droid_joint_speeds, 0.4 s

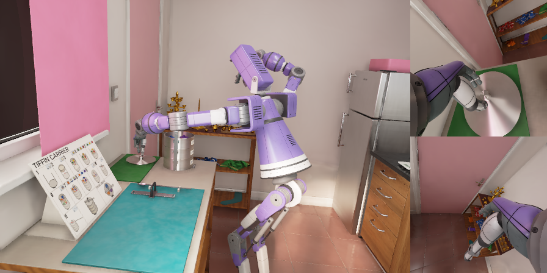R joints 19 124 32 89 115 -76 17, 464 -370 479, 0 0 -100, 100 0 0, 96, tips 15 -12 123, 21 106 124, 4 106 125, -13 107 122. L joints 102 54 -91 59 106 -42 -27, 635 377 62, 0 0 -100, -92 40 0, 44, tips 15 -17 124, 23 -76 126, 6 -77 125, -10 -40 66. Torso joints 445. Base. Camera -806 1432 623, 64 -73 -24, -74 -67 6

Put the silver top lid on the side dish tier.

[0.00, 0.00, 0.00, 0.00, 0.00, 0.00, 0.00, 0.00, 0.000, 0.000, 0.000, 0.000, 0.000, 0.000, 0.000, 0.000, 0.000, 0.000, 0.000, 0.000, -0.08, -0.08, -0.09, -0.12, 0.12, 0.14, -0.09, 0.55, 0.000, 0.000, 0.000, 0.000, 0.000, 0.000, 0.000, 0.000, 0.000, 0.000, 0.000, 0.000, 0.000, 0.000, 0.000, 0.000]
